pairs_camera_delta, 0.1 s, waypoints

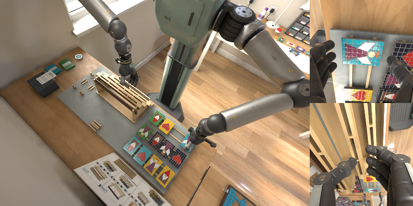R -143 -108 869, 1 66 75, 67 -56 48, 16, tips 0 -18 144, 23 16 147, 0 16 146, -23 16 146. L 204 216 854, -9 49 87, -62 65 -43, 95, tips 0 57 145, 23 -55 147, 0 -55 147, -23 -55 147. Base. Camera 1742, 11 -50 -86

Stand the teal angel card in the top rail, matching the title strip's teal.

R: position x=-7 y=+16 z=-49 rotation rx=-0.2 ry=+8.6 rz=-3.3 grip=+1 thumb thumb_x=+0 thumb_y=+0 thumb_z=+0 index index_x=+0 index_y=+0 index_z=+0 middle middle_x=+0 middle_y=-1 middle_z=+0 ring ring_x=+0 ring_y=-1 ring_z=+0 | L: position x=+1 y=+0 z=+0 rotation rx=+0.3 ry=-0.7 rz=+0.3 grip=+1 thumb thumb_x=+0 thumb_y=+0 thumb_z=-1 index index_x=+0 index_y=+0 index_z=+0 middle middle_x=+0 middle_y=-1 middle_z=+0 ring ring_x=+0 ring_y=-1 ring_z=+0 | base forward=+0 left=+0 turn_left=+0.0
